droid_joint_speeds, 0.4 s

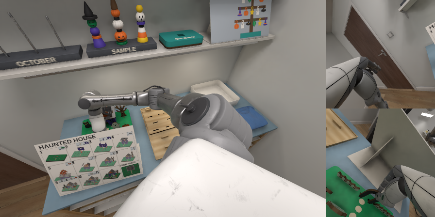R joints 42 40 -43 88 84 -91 -104, 611 -223 917, 26 2 -97, -78 59 -20, 0, tips 17 41 133, 18 57 135, 7 49 68, -11 47 60. L joints -10 52 -20 133 -7 -50 57, 520 355 1042, 46 0 -89, -89 0 -46, 104, tips 9 10 133, 25 -112 135, 6 -113 135, -11 -113 131. Torso joints 871. Base. Head -58 47. Camera 97 -67 1569, 36 -58 -73, -85 -53 0

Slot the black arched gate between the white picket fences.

[-0.08, 0.00, 0.04, 0.04, -0.03, 0.12, 0.09, 1.00, 0.000, 0.001, 0.000, 0.000, 0.000, 0.000, 0.000, 0.000, 0.000, 0.000, 0.000, 0.000, 0.00, 0.00, 0.00, 0.00, 0.00, 0.00, 0.00, 0.00, 0.000, 0.000, 0.000, 0.000, 0.000, 0.000, 0.000, 0.000, 0.000, 0.000, 0.000, 0.000, 0.000, 0.000, 0.000, 0.000, 0.00, 0.00]
